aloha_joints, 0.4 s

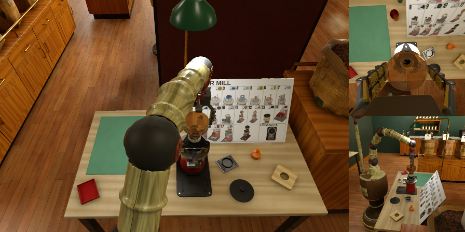R joints 76 9 20 82 0 70 -19, 168 -564 327, 0 1 -100, -84 -54 0, 111. Torso joints 144. Base. Camera -104 21 1084, 36 -56 -75, -85 -53 -1
[1.332, 0.150, 0.352, 1.427, -0.002, 1.218, -0.329, 0.84, 0.144, 0.000, 0.000, 0.000]

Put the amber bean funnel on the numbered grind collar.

[1.332, 0.152, 0.358, 1.431, -0.002, 1.206, -0.329, 0.75, 0.144, 0.000, 0.000, 0.000]
